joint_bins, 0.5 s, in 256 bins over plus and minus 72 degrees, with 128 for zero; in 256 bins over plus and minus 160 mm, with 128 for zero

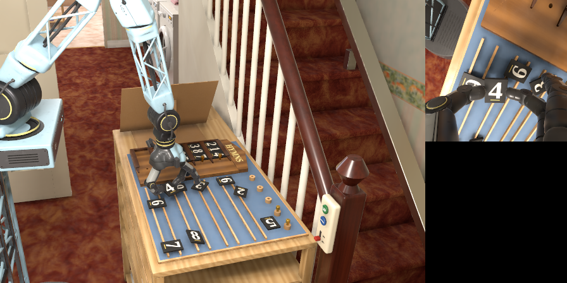R joints 23 37 16 135 -27 9 -12, 519 -35 60, 6 9 -99, 87 48 9, 36, tips 0 -32 158, 30 100 174, 0 28 160, -30 100 174. Torso joints 639. Camera 387 -1372 936, 18 87 -46, 98 -19 3

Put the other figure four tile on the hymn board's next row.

96 126 107 129 161 121 172 37 128 128 128 128 128 128 128 128 128 128 128 128 128
